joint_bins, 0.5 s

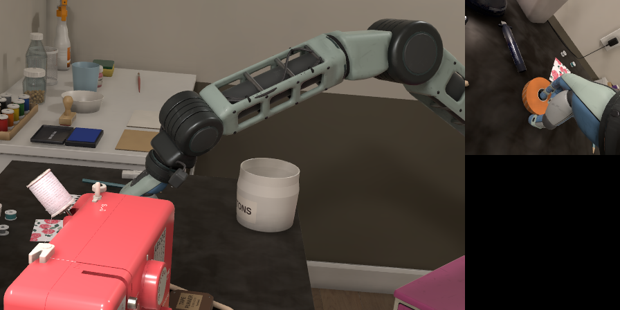R joints -65 51 10 61 -33 52 44, 593 710 28, -6 -20 -98, 75 63 -18, 24, tips 13 14 104, 13 65 106, 5 37 63, -8 34 56, -18 33 50. Camera -335 1463 578, 66 -68 -32, -69 -71 8

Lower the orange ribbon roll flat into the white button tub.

127 129 127 131 127 124 131 78 128 128 128 128 128 128 128 128 128 128 128 128 128 128 128
